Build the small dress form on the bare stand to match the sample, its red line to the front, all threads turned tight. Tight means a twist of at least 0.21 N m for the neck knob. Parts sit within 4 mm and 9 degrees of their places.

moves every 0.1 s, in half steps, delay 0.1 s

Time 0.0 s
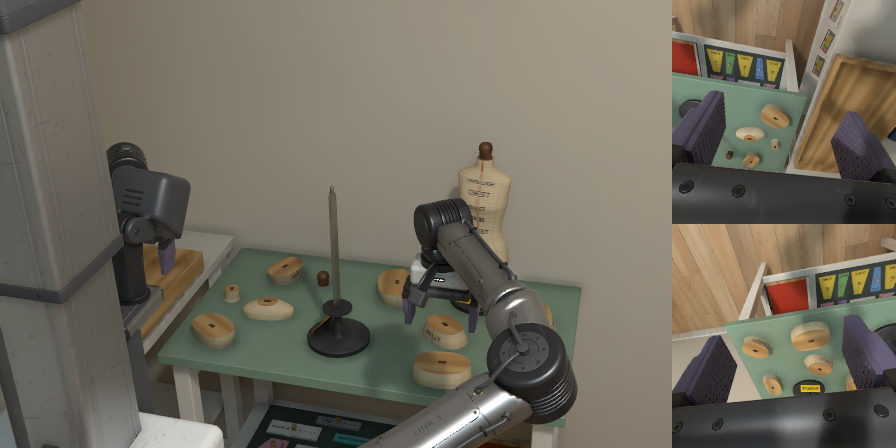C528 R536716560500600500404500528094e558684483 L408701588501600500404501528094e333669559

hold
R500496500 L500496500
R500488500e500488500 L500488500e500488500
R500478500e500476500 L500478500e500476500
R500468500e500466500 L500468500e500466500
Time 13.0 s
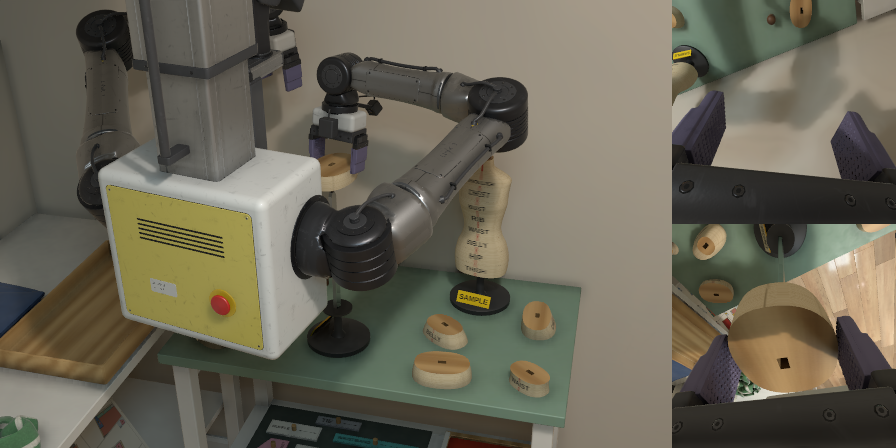C528 R493687653492599488584500446083e564646612 L464660706508599506435500576094e383628680

R500520500
R500518500
R500512500
R500504500500498500500
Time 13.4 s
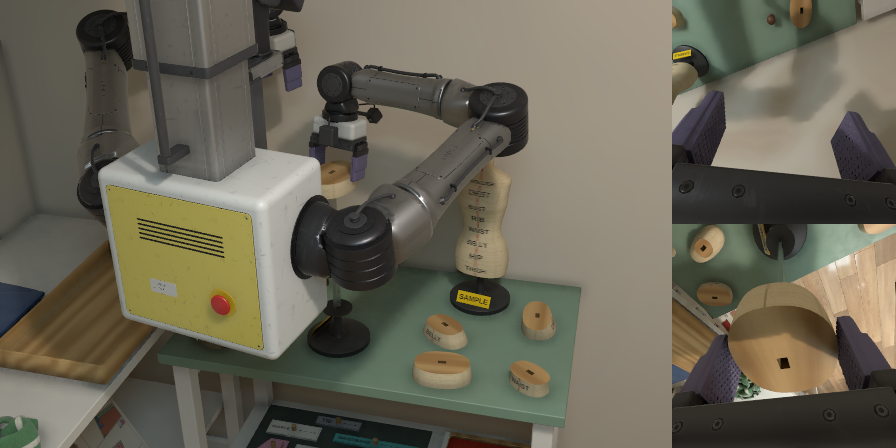C528 R493691653492599488584500446083e565649613 L464660706508599506435500576094e383628680

hold
hold
R499512502
R499526502
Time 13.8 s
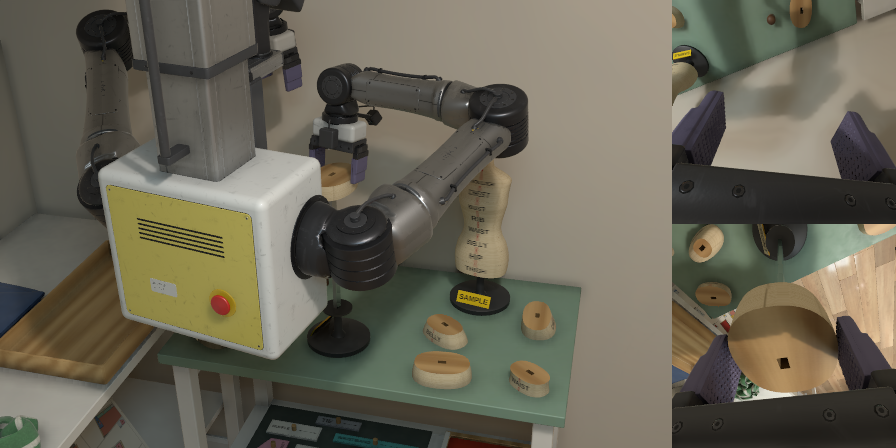C528 R493691653492599488584500446083e565649613 L464660706508599506435500576094e383628680

R500534500
R501536498
R500538500488502507500e501526506
R498534499473500518500e503540507
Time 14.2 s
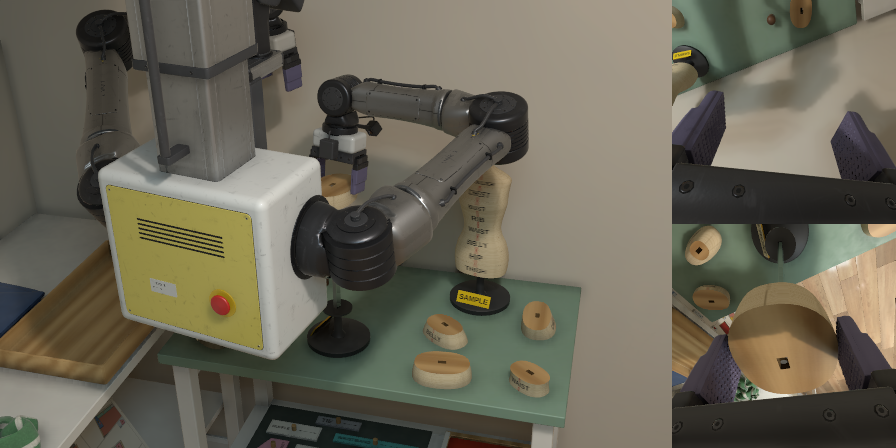C528 R493698653492599487584500446083e565653614 L463660706508599506435500576094e383628680

R498538496457500529500e499562512
R499544494445500535500
R498554496447500532500
R498564496459500525500
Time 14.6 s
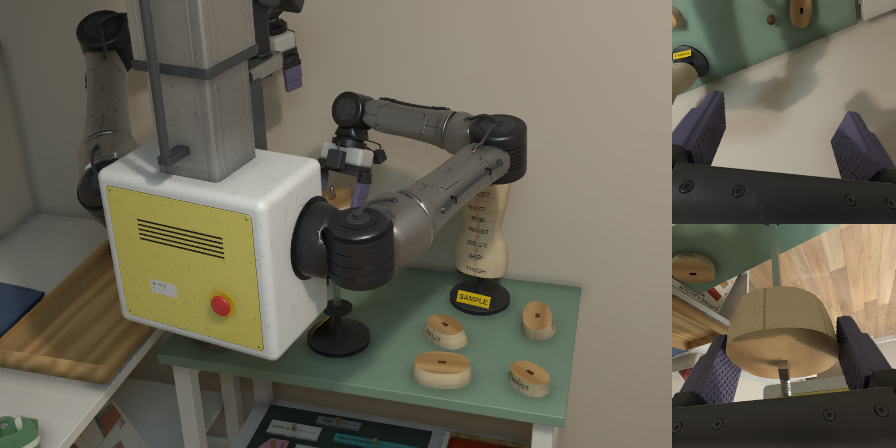C528 R493707652473587459584500446084e565666616 L463660706508599506435500576094e383628680

R498582499478500514500e493564503
R502596501e492556502
R502602501e490556500
R502602501e488556499
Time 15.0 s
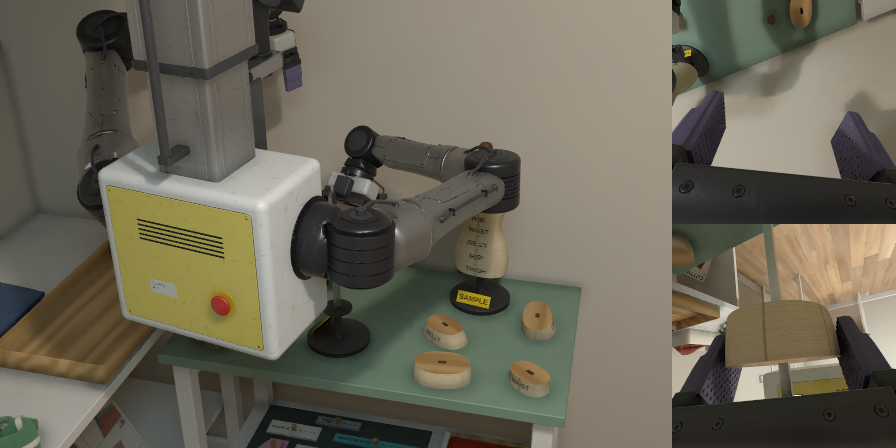C528 R492724651464575444584500446083e564681617 L464660706508599506435500576094e383628680

R502600501e486554500
R502600501e484554499
R502594501e483548500
R501582503
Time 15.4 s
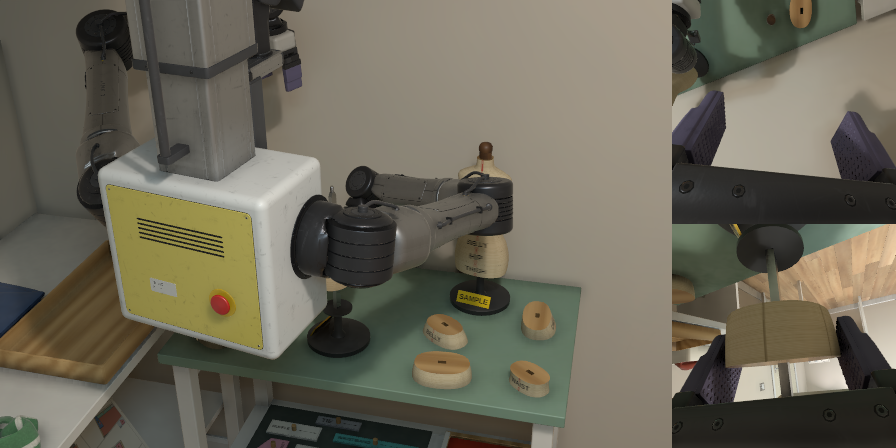C528 R492746651464575444584500446083e561693617 L463660706508599506435500576094e383628680

R502562501
R502542501500500500511
R502522501
hold
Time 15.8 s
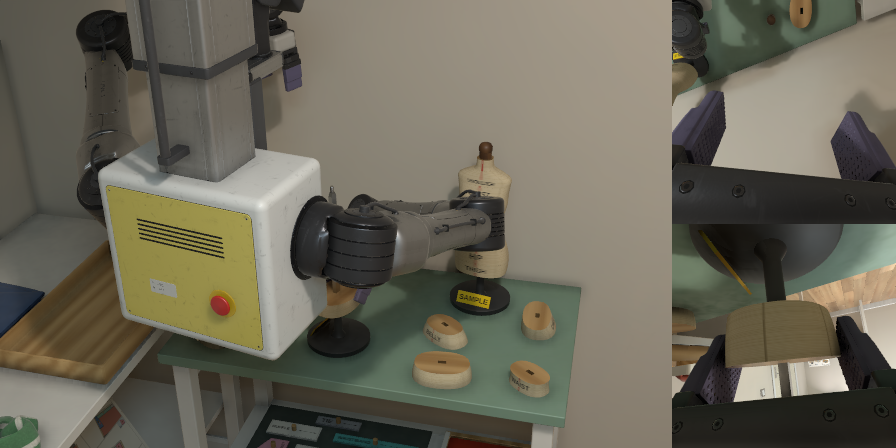C528 R492761651464575444584500446083e558701617 L463660706508599506435500576094e383628680

hold
hold
hold
hold
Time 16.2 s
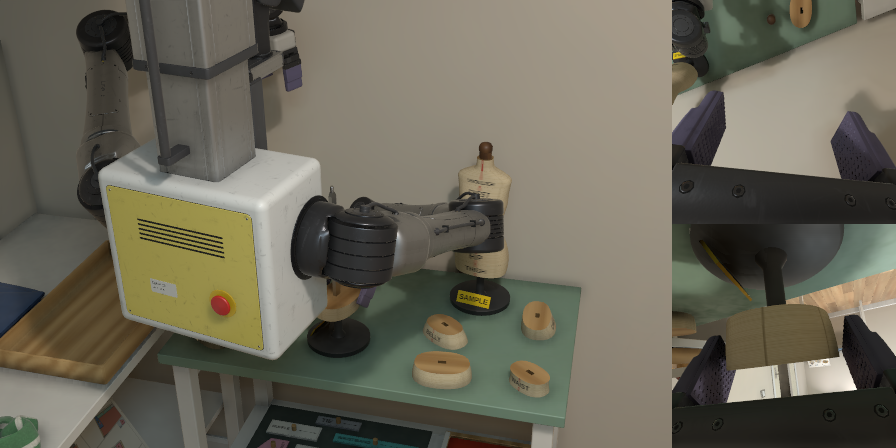C528 R492762652464575444584500446094e557701616 L464660706508599507435500576094e383628680

hold
hold
R514476519
R531452536
R556436538500502500500e519456501
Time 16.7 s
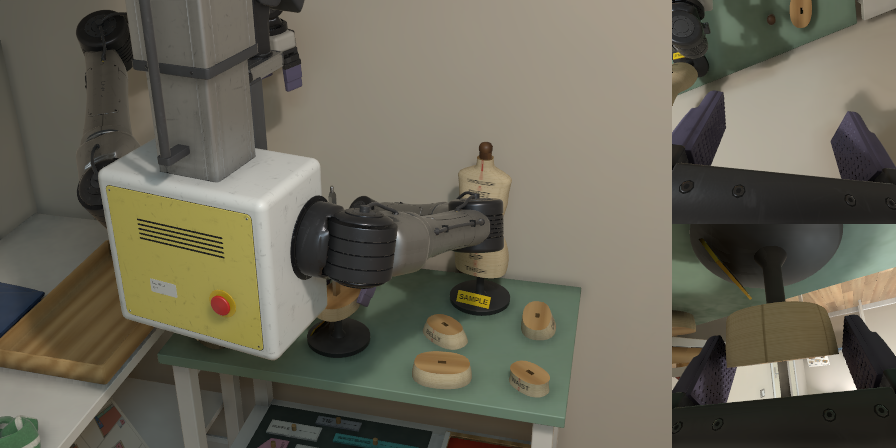C528 R493760653464574444584500446094e557700617 L463660706508599506435500576094e383628680

R576438520501506498500e540454484
R589462486507522493500e575464447
R593494452515540486500e601472411
R589520430519554479500
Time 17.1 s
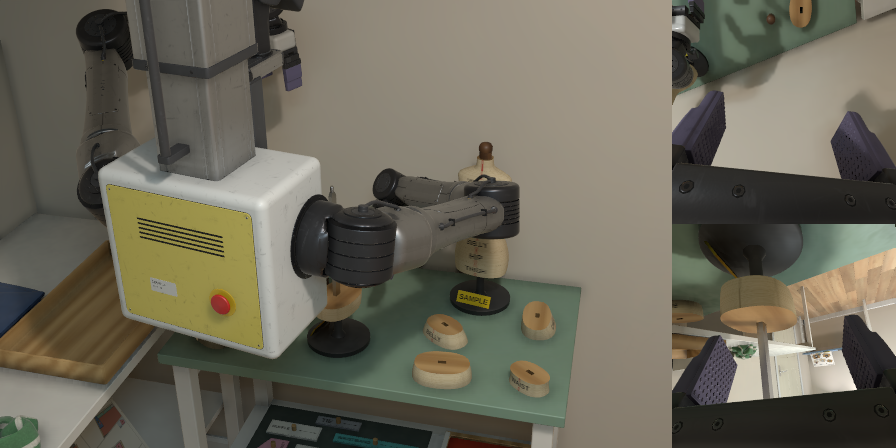C528 R508748657462577449580500440094e567692612 L463660706508599507435500576094e383628680

R580534424518560476500
R575538421516562472500
R577540419513564470500
R579540418509564470500e549484381
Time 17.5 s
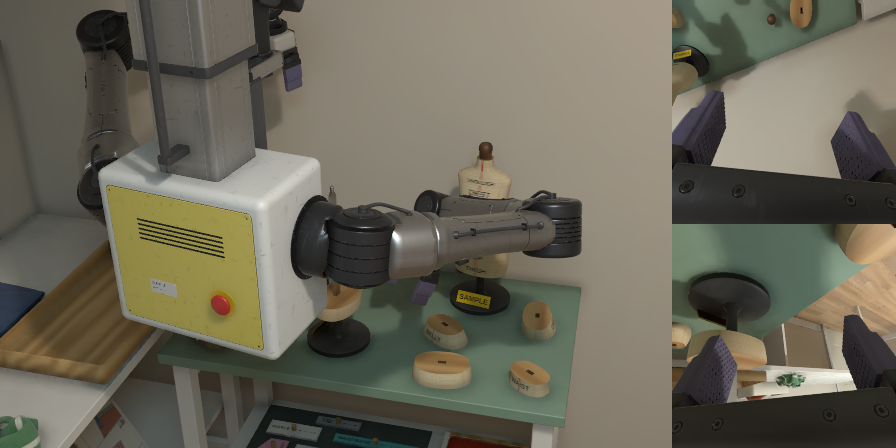C528 R527754640461589477547498412094e587688585 L463660706508599506435500576094e383628680

R579542418504562469500e536484394 L500500500
R572548423501560470500e523494409
R562556431499554473500
R538558451498534482500
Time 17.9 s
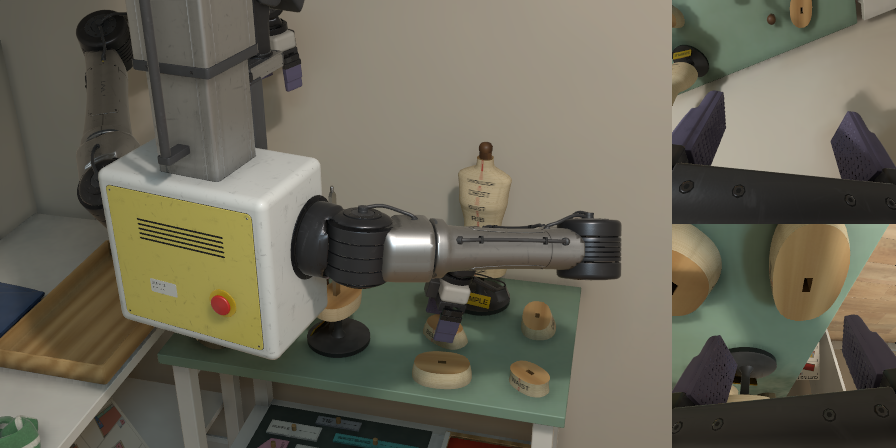C528 R543764623477597497500497400094e595686562 L464660706508599506435500576094e383628680

R517554475497516491500
R504532493498506496500
hold
R500502500
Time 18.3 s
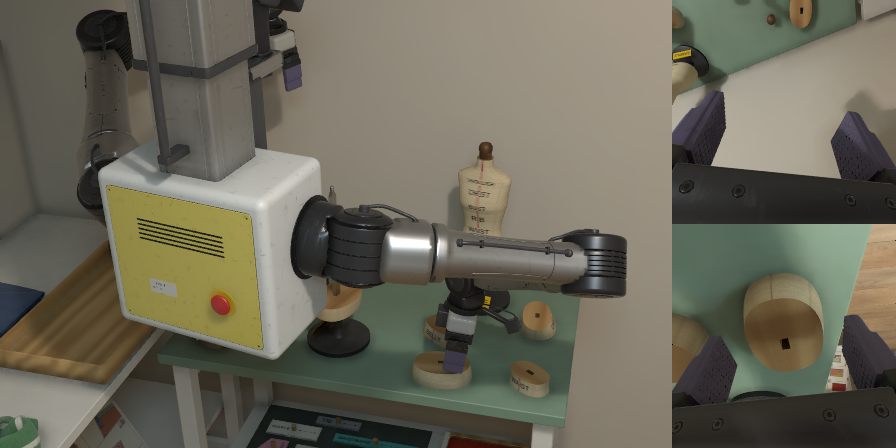C528 R548774616485599499483496402094e595689556 L463660706508599506435500576094e383628680

hold
hold
hold
R497520501
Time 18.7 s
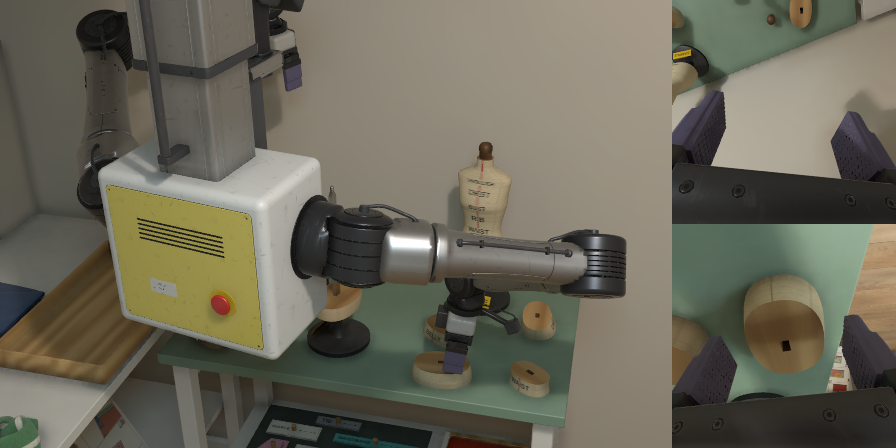C528 R548774616486599499483496402094e595690557 L463660706508599506435500576094e383628680

R493542500
R491548499
R494542498500500500494
R498524499
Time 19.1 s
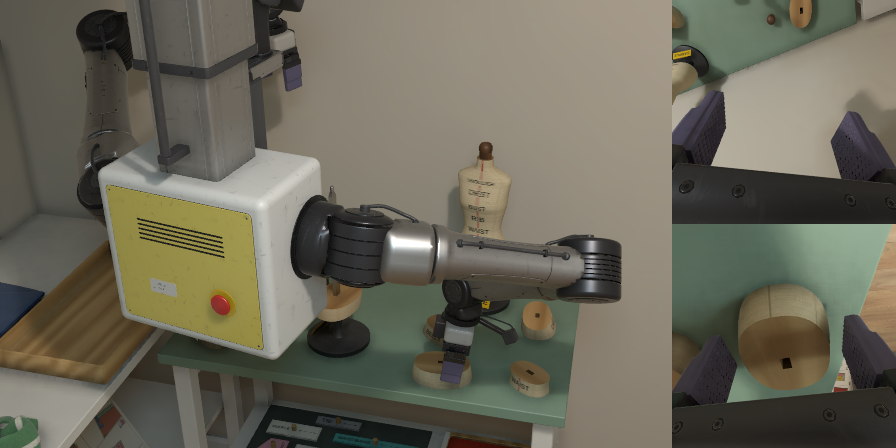C528 R547781616485599499483496402094e594693559 L463660706508599506435500576094e383628680

hold
R500500500503500499494
hold
R498500499500500500494
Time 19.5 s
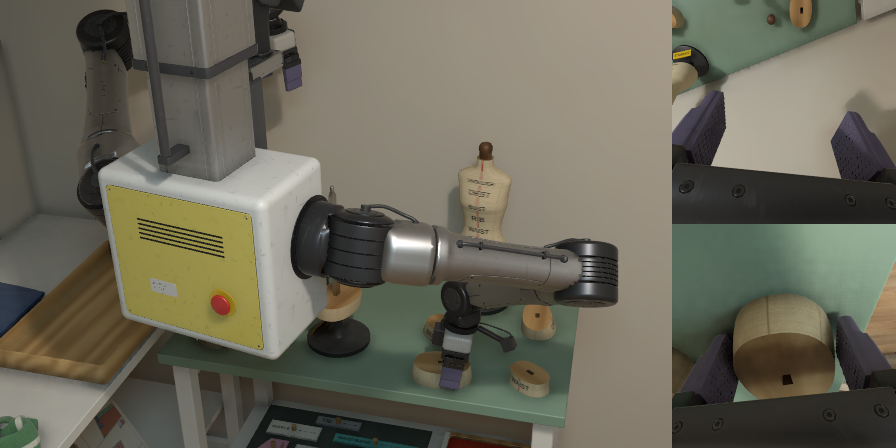C528 R547784616486599499483497402083e594695560 L464660706508599507435500576094e383628680

hold
hold
R500494500
R499466502500498500494
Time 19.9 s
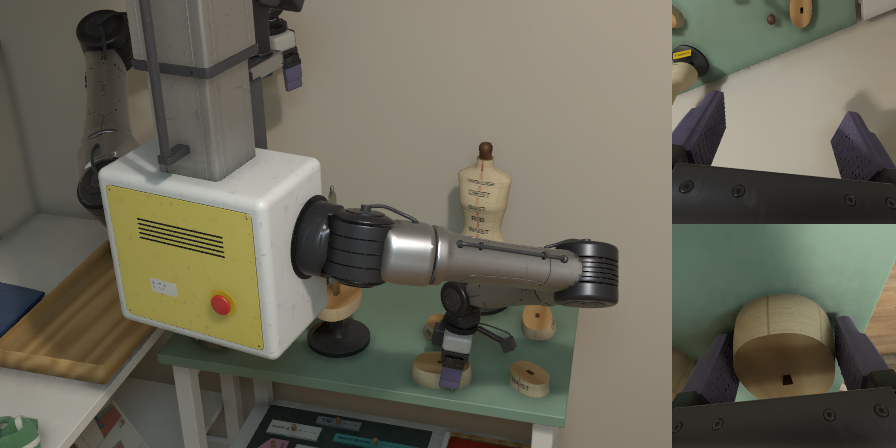C528 R547784615486599499483497402081e594695560 L464660706508599506435500576094e383628680

R495434504500494500500e510464492
R488410511500488500500e509456501
R478400519500482500500e507454512
R466394525499474502500
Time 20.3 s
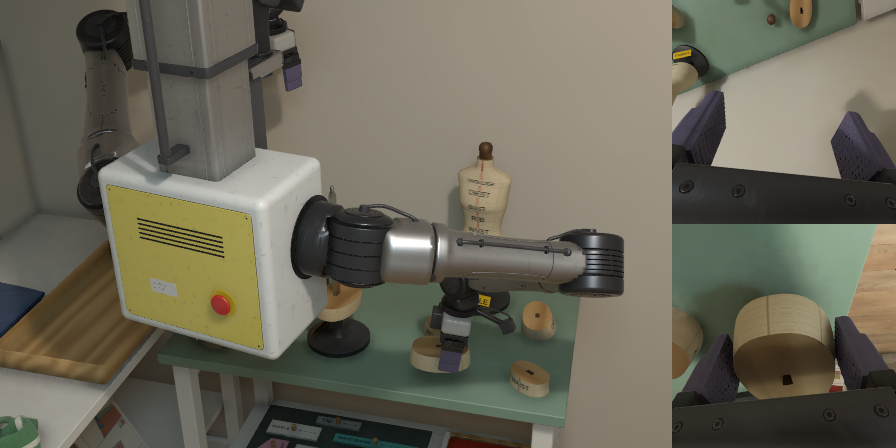C528 R546772616486599499488497401081e595689559 L464660706508599506435500576094e383628680

R461394529499468502500
R458394530500466500500
R458392530500466500500
R457394531500466500500e487448554
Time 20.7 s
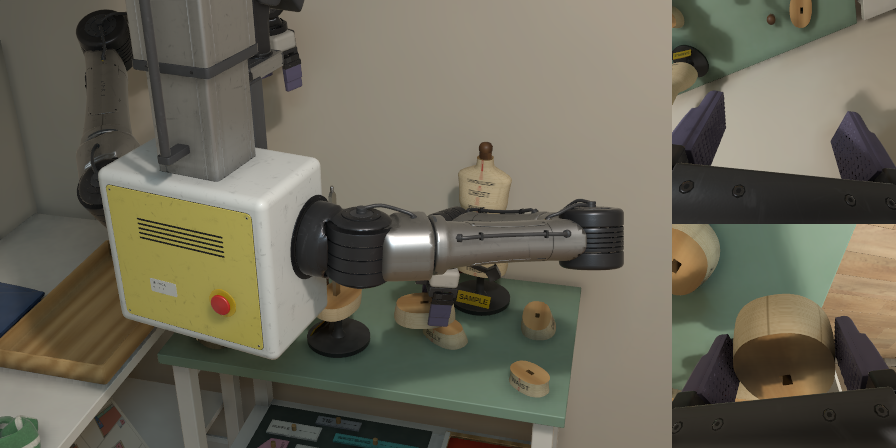C528 R538749622487599496510497401081e595679565 L463660706508599507435500576094e383628680

R457394531500466500500e485442555 Le500498500
R458394530498466499500
R458392530497466501500
R460392531499466502500
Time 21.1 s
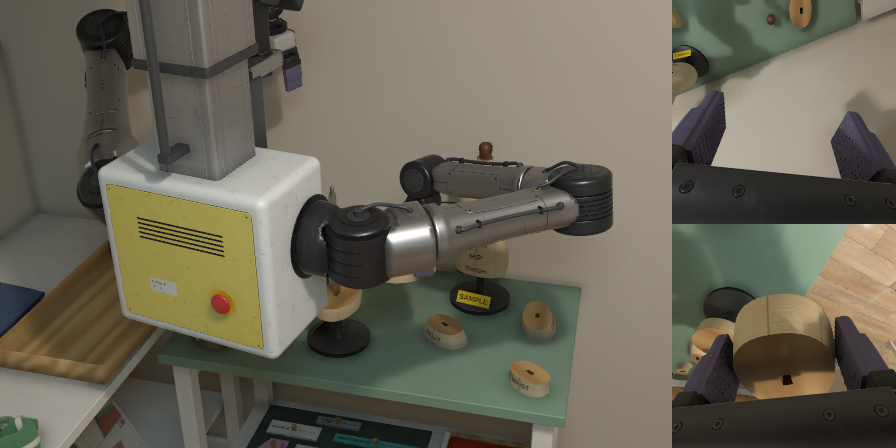C528 R528726629489599492535497406081e592668577 L463660706508599506435500576094e383628680

R459394532502466501500e473444547
R457394531500466500500e466438550
R454396532500466500500e461440551
R444408540500464500500e451448561
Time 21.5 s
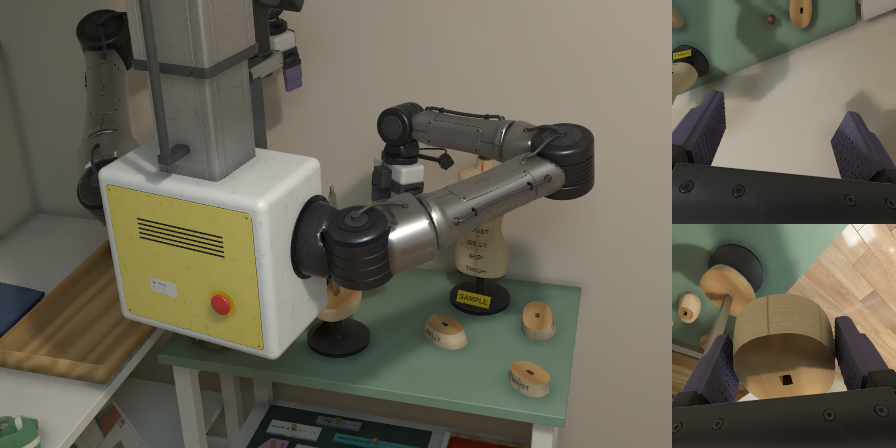C528 R519702635491599489558496419081e586655588 L464660706508599506435500576094e383628680

R434426547500464500500e439458572
R423456557500468500500e431476581
R418486560500472500500e425490582
R429504551499478502500e436498566
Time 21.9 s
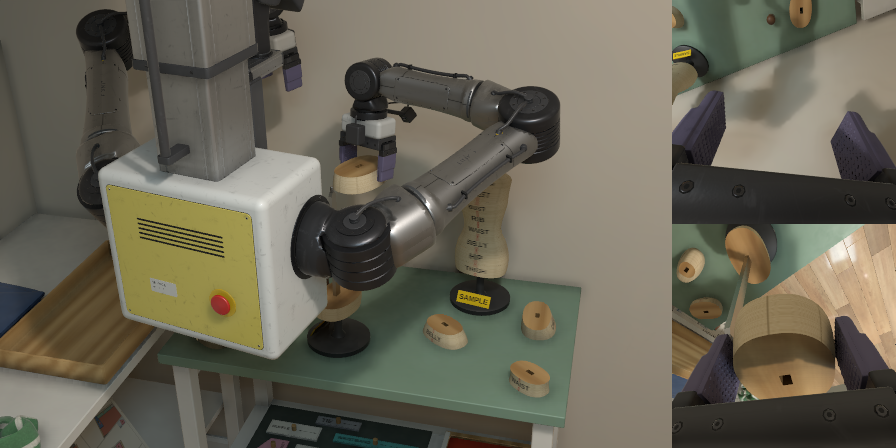C528 R506686646494599487577496436081e573646603 L464660706508599507435500576094e383628680

R449510536502486501500
R476508518502494501500
R494502506
R502500501
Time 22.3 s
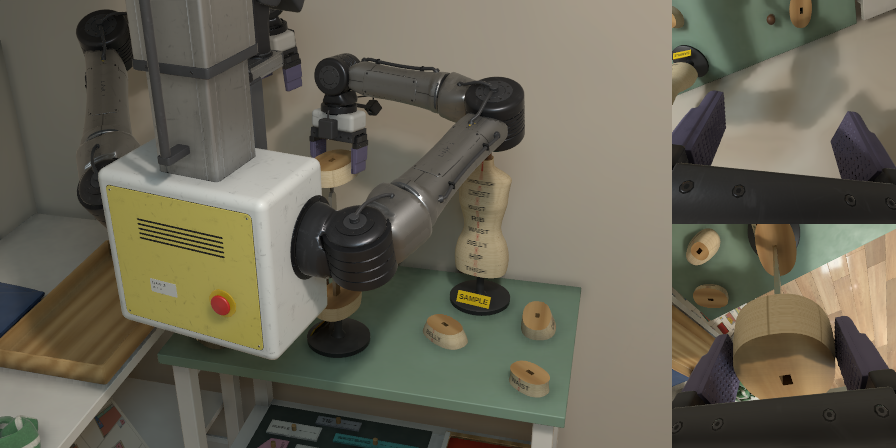C528 R494687654496599486584496446081e563646613 L463660706508599506435500576094e383628680

hold
R500502500
R500512500500502500500
R500524500
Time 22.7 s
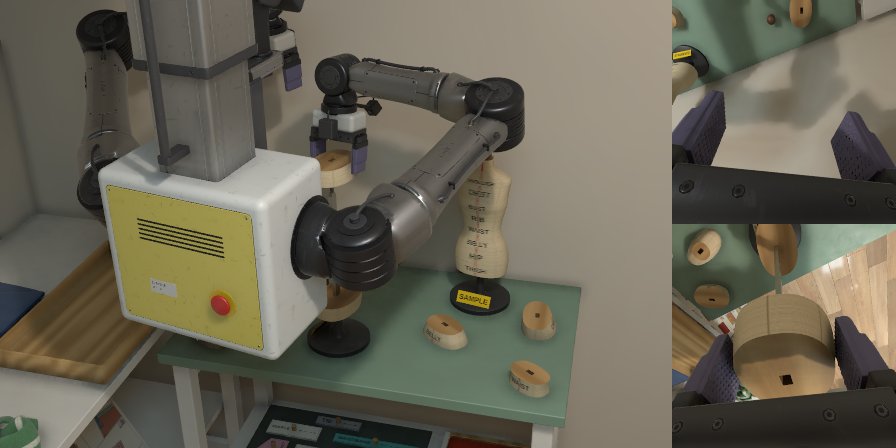C528 R494687654495599487584497446081e563646613 L463660706508599506435500576094e383628679

R500526500500502500500
R498520499
R500518500
R500516500
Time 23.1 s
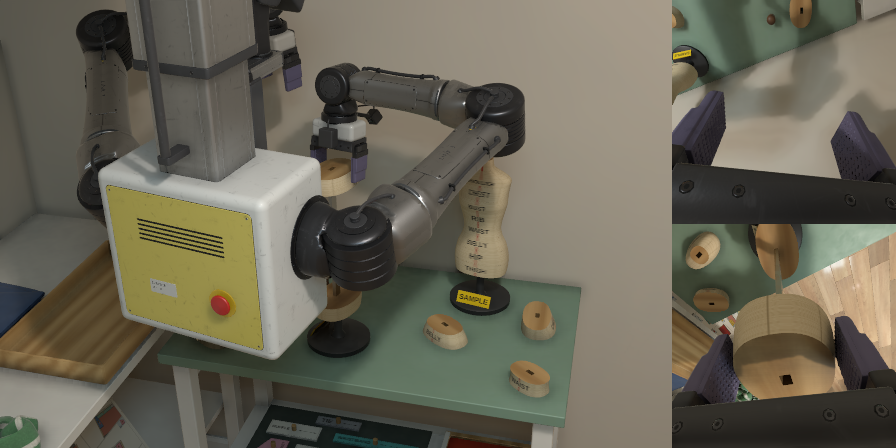C528 R494692654495599487583497445081e564649614 L463660706508599506435500576094e383628679

R500510500
hold
hold
hold
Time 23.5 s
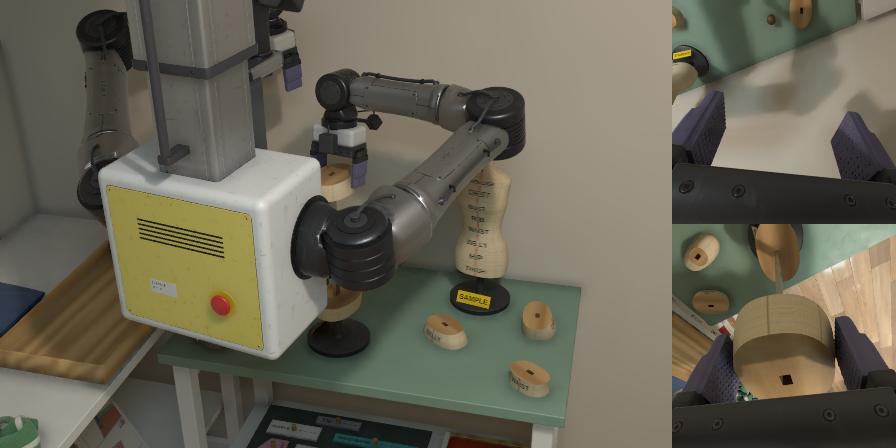C528 R494695654495599487583497445081e564651614 L463660706508599506435500576094e383628680

R500512500
R500526500
R500534500
R500536500499500502500e499516504
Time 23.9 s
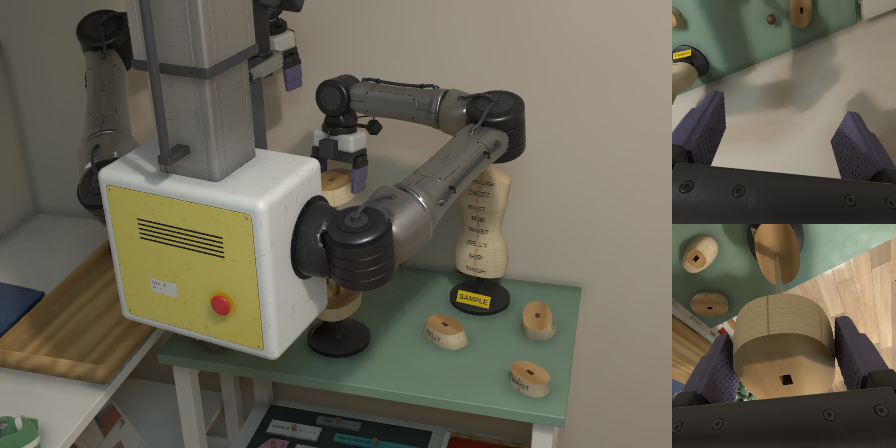C528 R494698654495599486583497445081e564652615 L463660706508599506435500576094e383628680

R502538501490502508500e502526504
R502540501475502515500e503544507
R501544503462502525500e500564510
R502548504453502531500e498576511
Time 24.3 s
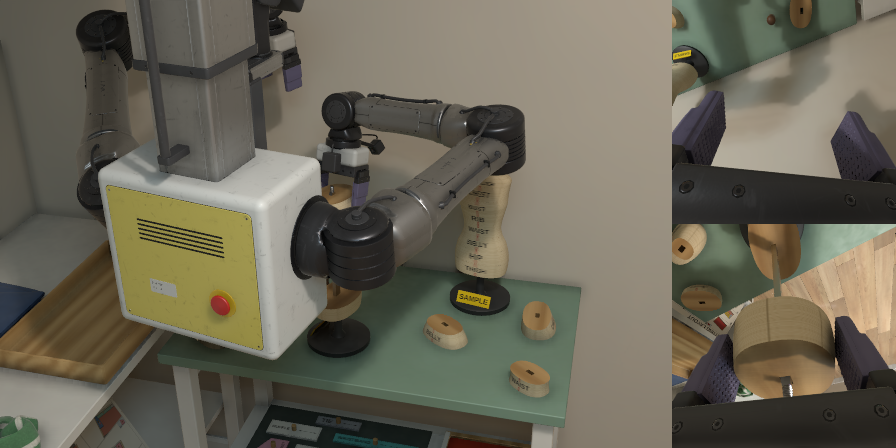C528 R494707653487596474583496445081e565659616 L463660706508599506435500576094e383628680

R503562502462502525500e497572508
R502576501477502516500e494568506
R502590501489500509500e493566503
R502598504e492558502
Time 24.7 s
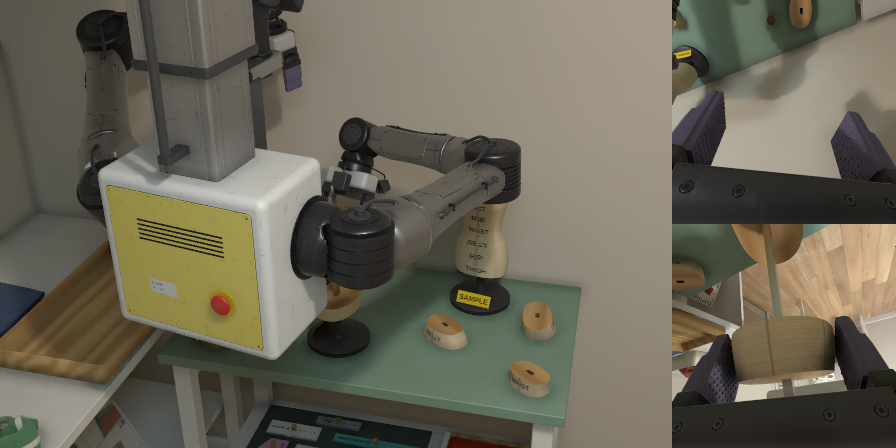C528 R494722653472583452583497445081e564674617 L463660706508599506435500576094e383628680

R502602504e490554500
R502600504e487554501
R502592504e488548499
R503582502e488542499
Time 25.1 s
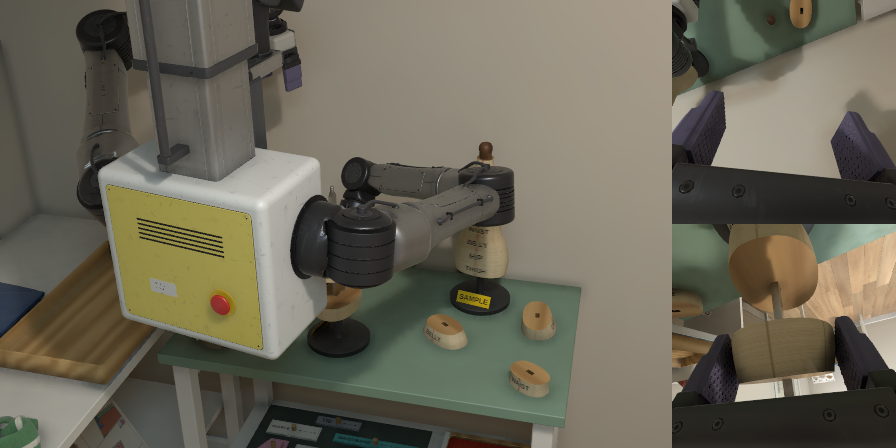C528 R494744653471582451584497445081e562687618 L463660706508599506435500576094e383628680

R502562504
R502544504501500498513
R503524502
hold
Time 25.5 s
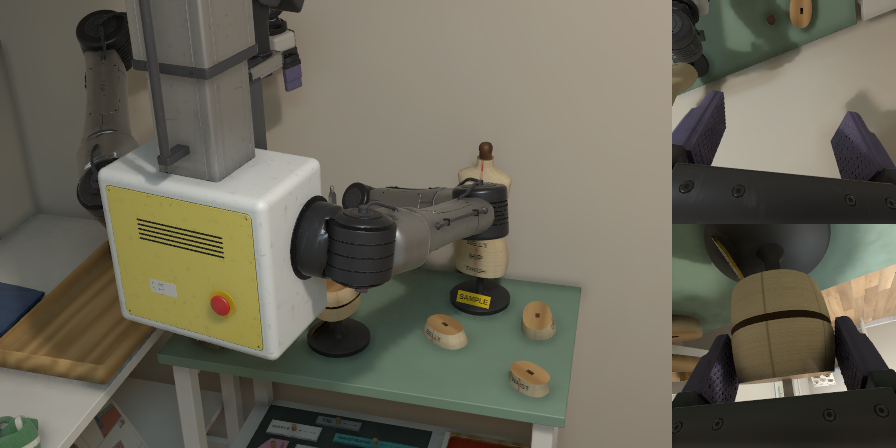C528 R494756653472583451584496445081e559694617 L463660706508599506435500576094e383628680

hold
hold
hold
hold
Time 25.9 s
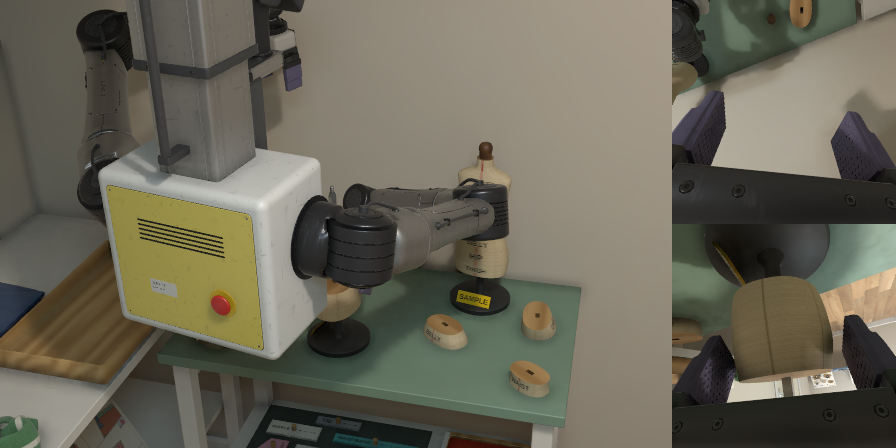C528 R494756654472583452583497445094e559695617 L464660706508599506435500576094e383628680

hold
hold
R515478520500504500500
R534462540504512498500
R557470548512534493500
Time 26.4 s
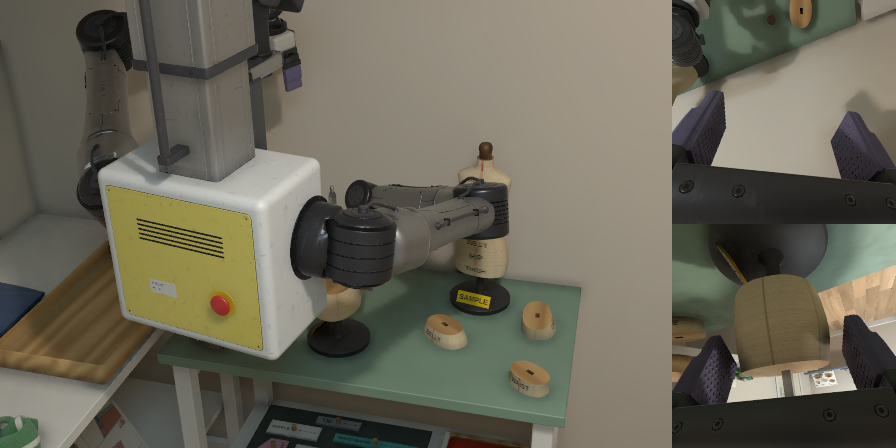C528 R496753656471583453582497443094e559694617 L463660706508599506435500576094e383628680

R573494542518558488500e556472460
R581516531521574480500
R581526523520580477500
R578530514517582475500
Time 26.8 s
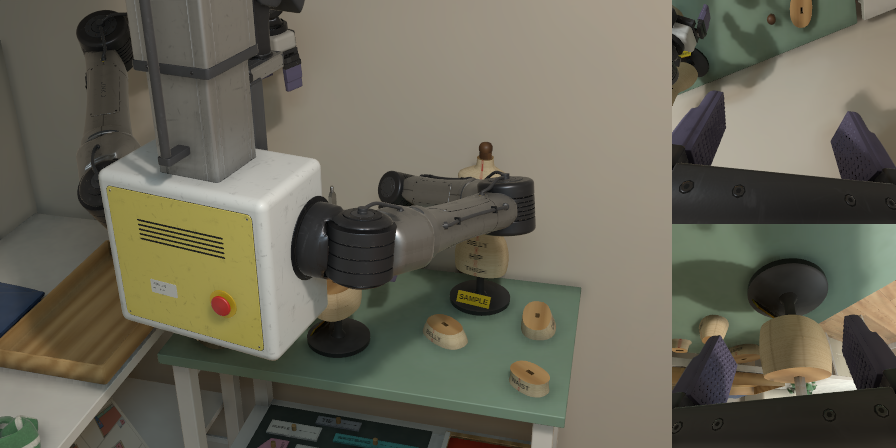C528 R512753665466592479548498412094e569689610 L464660706508599506435500576094e383628679

R580532503514584473500
R580530489509584472500e539482454
R577528475504584473500e534482458
R575526461500586476500e531486458
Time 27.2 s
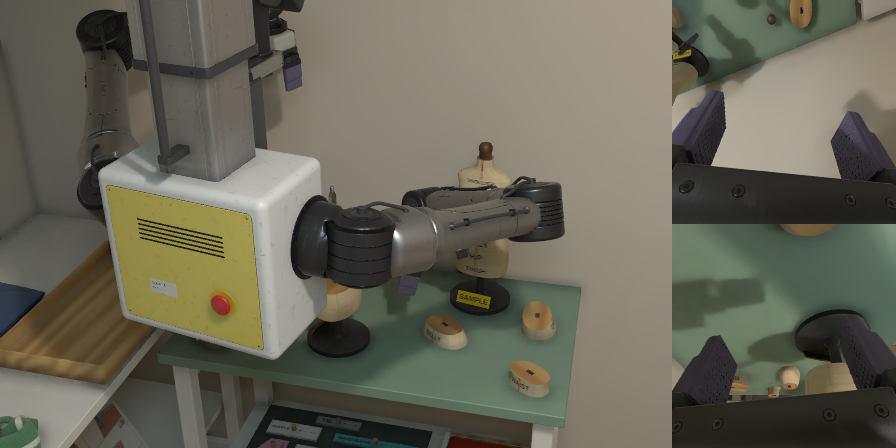C528 R529760664481598505487503401094e579686599 L464660706508599506435500576094e383628679

R573528446497586479500
R569532433495584479500
R562542431492578483500
R541548453495554489500
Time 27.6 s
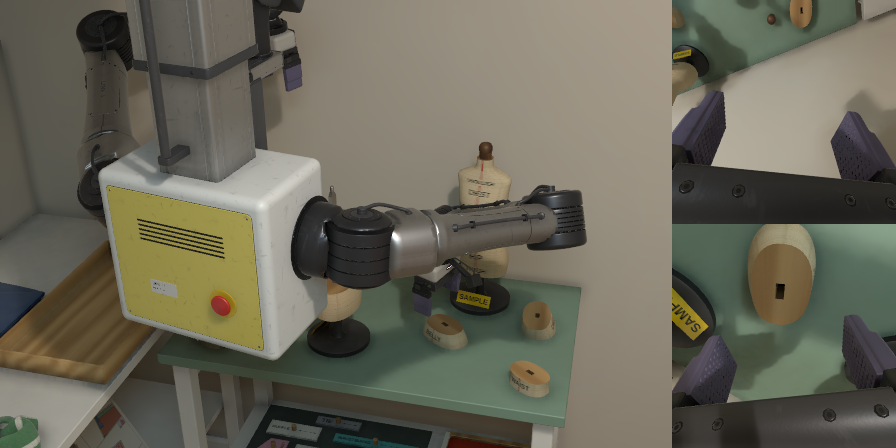C528 R545766652502600508432507427094e586685589 L464660706508599506435500576094e383628679

R523548477496528495500
R509530494497512498500
hold
R500500500
